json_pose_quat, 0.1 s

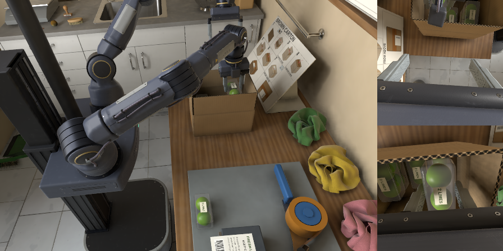R 588 105 1020, 6 -1 -100, 100 -1 6, 52. L 579 266 1153, -2 -38 -93, -100 3 0, 110. Base. Camera 351 -725 1657, 4 71 -71, 99 -10 -5
{"right": {"position": [0.588, 0.105, 1.020], "rotation": [0.023, 0.711, 0.703, 0.019], "gripper": 0.052}, "left": {"position": [0.579, 0.266, 1.153], "rotation": [0.140, 0.684, -0.704, 0.133], "gripper": 0.110}, "base": [0.000, 0.000, 0.000]}

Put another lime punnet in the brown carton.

{"right": {"position": [0.596, 0.107, 0.970], "rotation": [0.023, 0.711, 0.703, 0.021], "gripper": 0.046}, "left": {"rotation": [0.139, 0.684, -0.704, 0.132]}}
